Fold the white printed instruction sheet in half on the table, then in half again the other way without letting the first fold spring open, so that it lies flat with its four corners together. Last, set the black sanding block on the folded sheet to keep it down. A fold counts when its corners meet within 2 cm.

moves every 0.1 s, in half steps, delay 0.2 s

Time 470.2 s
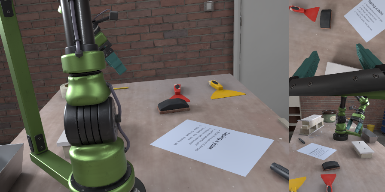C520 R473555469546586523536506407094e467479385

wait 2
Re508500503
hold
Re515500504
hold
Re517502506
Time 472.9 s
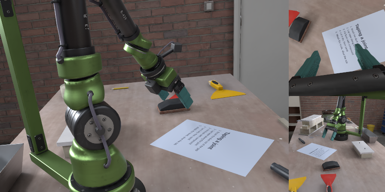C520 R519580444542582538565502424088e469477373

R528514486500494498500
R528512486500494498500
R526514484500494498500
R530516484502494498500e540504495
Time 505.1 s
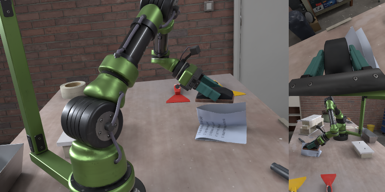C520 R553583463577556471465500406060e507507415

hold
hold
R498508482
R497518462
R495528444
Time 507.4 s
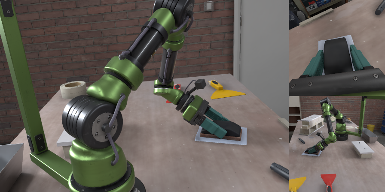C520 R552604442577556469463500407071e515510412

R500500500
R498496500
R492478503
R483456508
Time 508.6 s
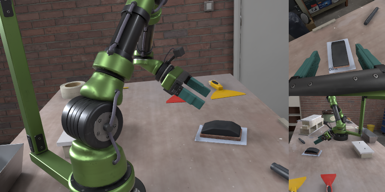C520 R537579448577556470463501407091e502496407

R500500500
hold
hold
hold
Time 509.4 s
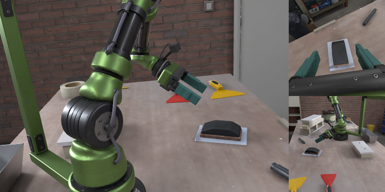C520 R536577448577556469463500407091e500495406

hold
hold
hold
hold
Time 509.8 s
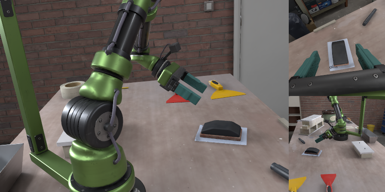C520 R536577448577556469463500407091e500495406

done
